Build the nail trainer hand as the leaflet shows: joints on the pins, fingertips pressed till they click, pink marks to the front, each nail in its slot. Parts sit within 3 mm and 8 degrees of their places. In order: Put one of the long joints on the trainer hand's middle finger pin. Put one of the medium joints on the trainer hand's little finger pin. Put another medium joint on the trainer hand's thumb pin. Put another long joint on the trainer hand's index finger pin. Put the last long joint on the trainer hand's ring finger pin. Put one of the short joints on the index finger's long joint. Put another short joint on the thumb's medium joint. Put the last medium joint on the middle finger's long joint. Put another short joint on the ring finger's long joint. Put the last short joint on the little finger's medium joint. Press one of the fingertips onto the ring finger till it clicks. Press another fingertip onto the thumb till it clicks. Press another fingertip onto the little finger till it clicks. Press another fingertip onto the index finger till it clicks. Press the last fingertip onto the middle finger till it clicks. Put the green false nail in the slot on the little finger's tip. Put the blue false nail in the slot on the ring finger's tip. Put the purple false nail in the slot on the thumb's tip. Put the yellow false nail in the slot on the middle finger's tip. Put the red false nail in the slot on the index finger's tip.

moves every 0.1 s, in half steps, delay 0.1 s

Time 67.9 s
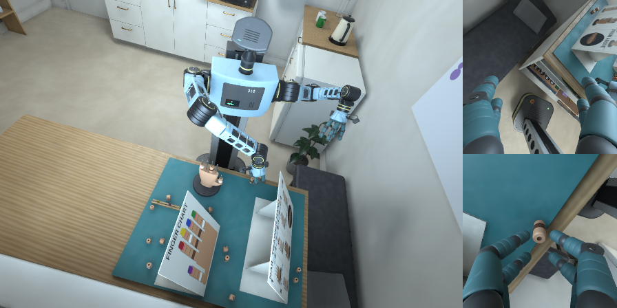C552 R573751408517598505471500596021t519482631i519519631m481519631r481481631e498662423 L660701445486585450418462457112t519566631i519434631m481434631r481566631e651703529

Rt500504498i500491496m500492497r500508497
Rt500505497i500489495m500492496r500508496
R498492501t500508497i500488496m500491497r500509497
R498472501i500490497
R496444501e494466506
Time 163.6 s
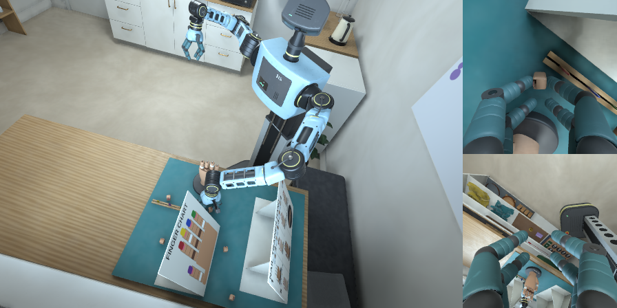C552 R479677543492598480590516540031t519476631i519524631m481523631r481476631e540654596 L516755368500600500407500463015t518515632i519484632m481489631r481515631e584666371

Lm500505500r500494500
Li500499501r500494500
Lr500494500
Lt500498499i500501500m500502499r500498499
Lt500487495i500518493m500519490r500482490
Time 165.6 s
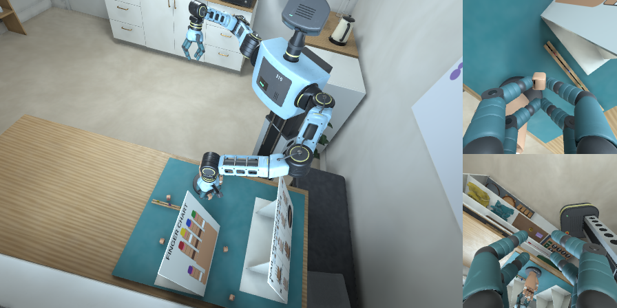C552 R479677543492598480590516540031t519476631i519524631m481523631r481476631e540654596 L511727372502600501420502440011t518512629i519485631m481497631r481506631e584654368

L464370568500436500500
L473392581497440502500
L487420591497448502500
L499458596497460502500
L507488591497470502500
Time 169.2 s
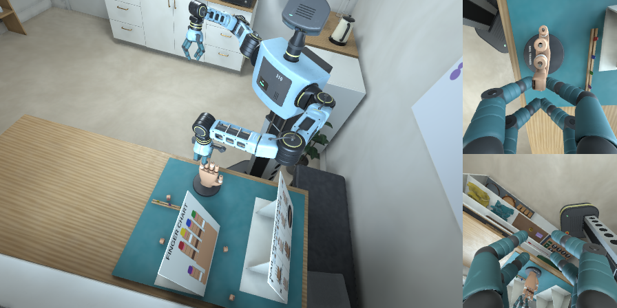C552 R479677544492598480590516540031t519476631i519524631m481523631r481476631e540654596 L504708401504600506466507406011t518513629i519486630m481497631r481506631e574647373

hold
hold
Lt500486494i500522489m500522486r500477487
Lt500499500i500499500m500501500r500501500
Lt500502500i500498500m500498500r500502500
L503500501500500500500t500504500i500496500m500496500r500504500
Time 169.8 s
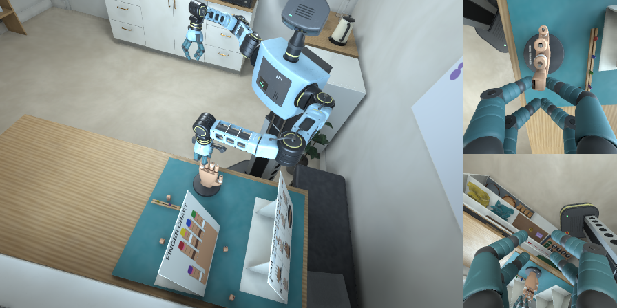C552 R479677543492598480590516540031t519476631i519524631m481523631r481476631e540654596 L504708401504600506467507406014t518514629i519484631m481495631r481507631e575646373

Lt500511501i500491500m500485500r500514500
Lt500514501i500490500m500482500r500515500
Lt500510502i500495501
Lt500501501i500499500
L503492498
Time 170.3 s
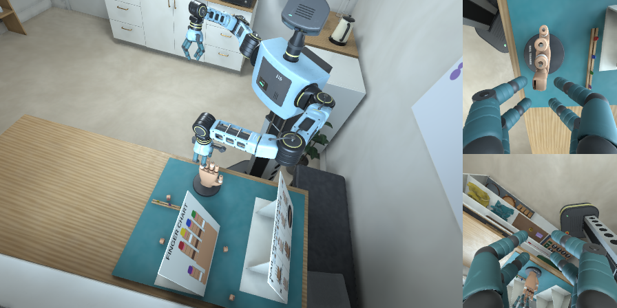C552 R479677544492598480590516540031t519476631i519524631m481523631r481476631e540654596 L504708401504600506467507406036t518527631i519475631m481478631r481522631e575646373

L503476498
L504456500
L503440501
L503438501
L502448499
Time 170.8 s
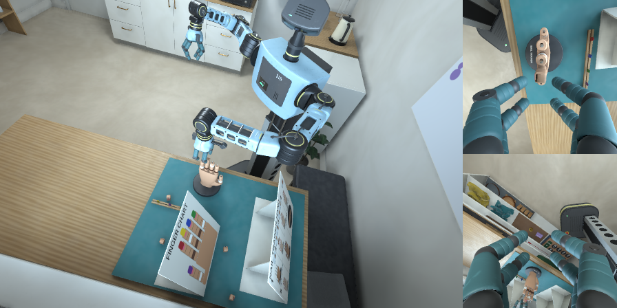C552 R479677543492598480590516540031t519476631i519524631m481523631r481476631e540654596 L504701401504600506467507406032t518524631i519476631m481476631r481524631e575644373

L503464498
L503482498
hold
hold
hold
R504494500 L503494501
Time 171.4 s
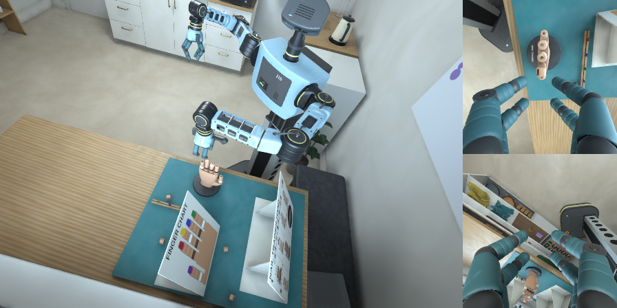C552 R479677543492598480590516540031t519476631i519524631m481523631r481476631e540654596 L504695401504600506467507406032t518524631i519476631m481476631r481524631e575641373

R504482500e497482499 L503482501e498480501
R503462498e497466499 L504464500e498462501
R502446499e497448499 L504446500e498446501
R504436500e496440500 L504438500e498442501
R504440500e496446500 L504440500e498446501
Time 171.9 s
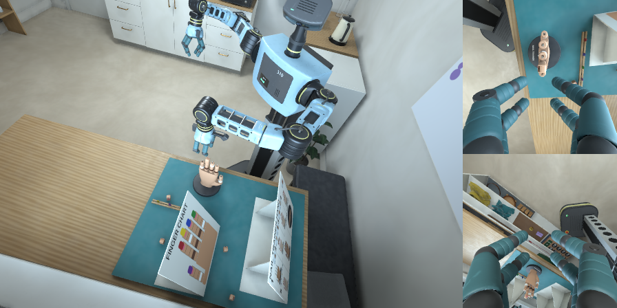C552 R479671543492598480590516540031t519476631i519524631m481523631r481476631e540649596 L504689401504600506467507406032t518524631i519476631m481476631r481524631e575636373

R504448500e495452499 L504448500e498450501
R502460499e500454500 L502460499e498456501
R502474499e503464501 L502476499e498470501
hold
R504496500
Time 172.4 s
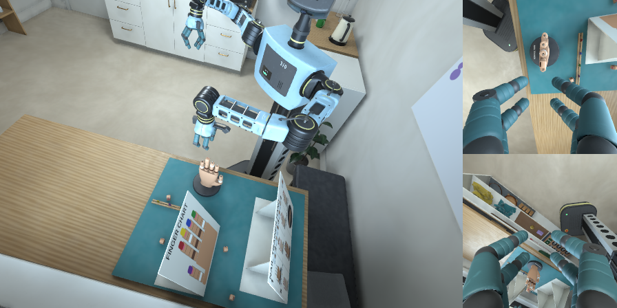C552 R479662543492598480590516540031t519476631i519524631m481523631r481476631e540639596 L504680401504600506467507406032t518524631i519476631m481476631r481524631e575626373

hold
hold
B503498500
B510490499
B520480499
B530470499
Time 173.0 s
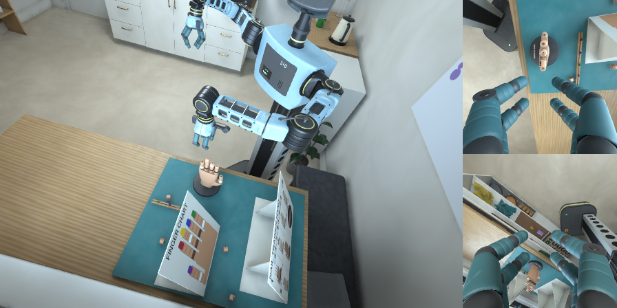C552 R478661544492598480590516540031t519476631i519524631m481523631r481476631e538638596 L503680401503600506466507406032t518524631i519476631m481476631r481524631e572625373

B537464499
B541460499
B542459499
B539461499
B533468499
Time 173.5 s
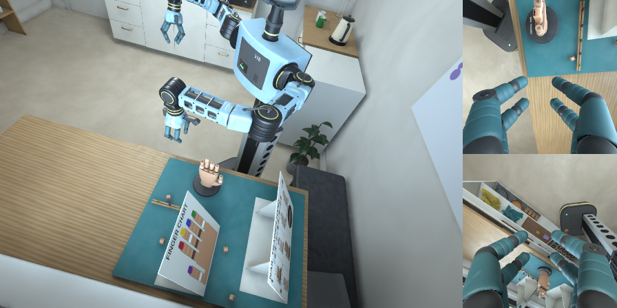C552 R449662550492598480591515539031t519476631i519524631m481523631r481476631e512638602 L474680408504600506466507406032t518524631i519476631m481476631r481524631e545625379

B524476499
B514486500
hold
hold
hold
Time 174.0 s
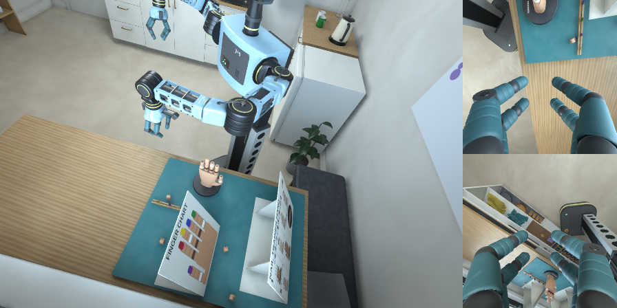C552 R434662554492598480591515539031t519476631i519524631m481523631r481476631e497639606 L459680411504600506466507406032t518524631i519476631m481476631r481524631e531625382

hold
hold
hold
hold
hold
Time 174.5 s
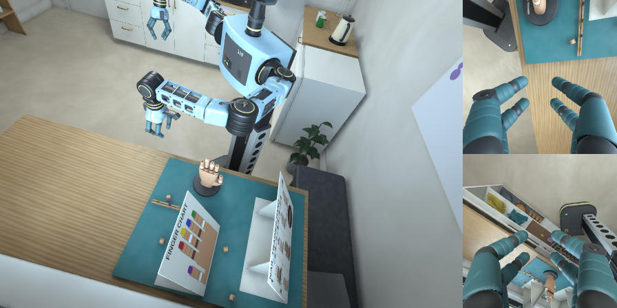C552 R435662554492598480591515539031t519476631i519524631m481523631r481476631e497638606 L460680411504600506466507406032t518524631i519476631m481476631r481524631e530625383

hold
hold
hold
hold
L512496486500508500500
